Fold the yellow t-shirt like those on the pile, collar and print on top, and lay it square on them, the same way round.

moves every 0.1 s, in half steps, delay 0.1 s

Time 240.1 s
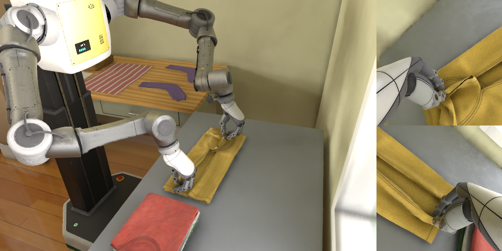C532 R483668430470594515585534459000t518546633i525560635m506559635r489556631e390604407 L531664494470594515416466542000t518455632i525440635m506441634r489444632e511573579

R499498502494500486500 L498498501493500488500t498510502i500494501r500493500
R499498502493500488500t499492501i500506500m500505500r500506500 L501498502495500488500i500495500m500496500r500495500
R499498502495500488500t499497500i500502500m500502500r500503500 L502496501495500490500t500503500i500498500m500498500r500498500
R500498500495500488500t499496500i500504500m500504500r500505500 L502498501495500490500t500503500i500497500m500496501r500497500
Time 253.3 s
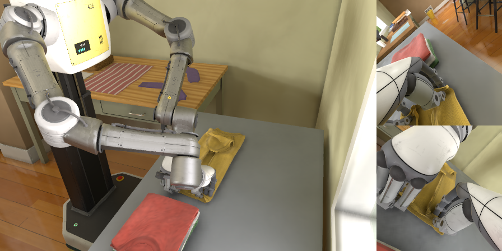C532 R502671421504600508544491589001t518544632i524562635m506561634r489559631e413589408 L478672433502600505544494590001t518454631i525437634m507436634r489440631e489569524

R500472508t500511496i499492497 L498472508502500499500t500492497
R501464511t500511496m500497499 L501464511505500497500t500492497
R502460513t500511496 L501460511505500497500t500492497r500501500
R506456516t500511496 L502456513505500497500t500491497
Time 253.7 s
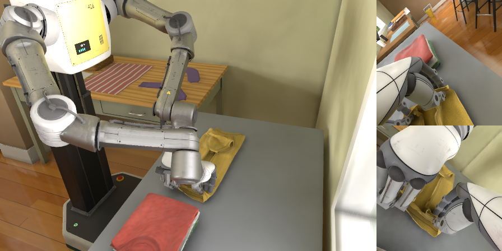C532 R502667422504600508544491589000t518545632i524562635m506560634r489558631e412587406 L478667434504600508544492590001t518454631i525438635m507437634r489440631e491564524

R505454518t500511496 L505454518t500491497i499507498e513460504
R506454521t500511496 L506454521502500499500t500491497m500503499
R508456523502500499500t500511496 L506456523504500499500t500491497
R509456526t500511496m500497499r500499500 L508456528t500491497i498508497m499504499r500501500
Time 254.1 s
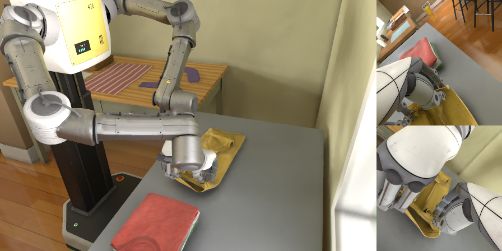C532 R504658425504600508544491589000t518545632i524562635m506560634r489558631e411583404 L480658437505599510543489589000t518454632i525438635m507437634r489441631e494554525

R511456526502500499500t501511496i499491497 L508456528502500499500t500491497
R512458529502500499500t501511496e515482500 L510458530t500490496
R512460531t501511496 L510462530t500490496
R512462531t501511496e511492505 L511462533t500490496e517472526
